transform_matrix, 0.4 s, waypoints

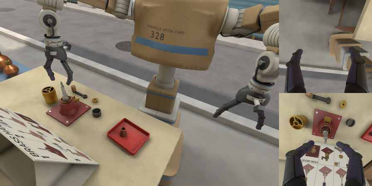R 421 -391 985, 13 1 -99, -1 100 1, 62, tips 0 -40 146, 0 39 147. L 338 329 955, 0 0 -100, 0 -100 0, 126, tips 0 75 146, 0 -74 147. Base. Camera 842 93 1368, -76 -23 -61, -33 94 6
right matrix: -0.992 -0.009 0.129 0.421 -0.008 1.000 0.006 -0.391 -0.129 0.005 -0.992 0.985; gripper: 0.062; thumb: 0.000 -0.040 0.146; index: 0.000 0.039 0.147
left matrix: 1.000 0.001 -0.002 0.338 0.001 -1.000 0.000 0.329 -0.002 0.000 -1.000 0.955; gripper: 0.126; thumb: 0.000 0.075 0.146; index: 0.000 -0.074 0.147
base: 0.000 0.000 0.000

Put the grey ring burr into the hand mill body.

right matrix: -0.996 -0.009 0.092 0.409 -0.009 1.000 0.001 -0.339 -0.092 0.001 -0.996 1.013; gripper: 0.063; index: 0.000 0.040 0.147
left matrix: 1.000 0.000 -0.002 0.338 0.000 -1.000 -0.002 0.329 -0.002 0.002 -1.000 0.955
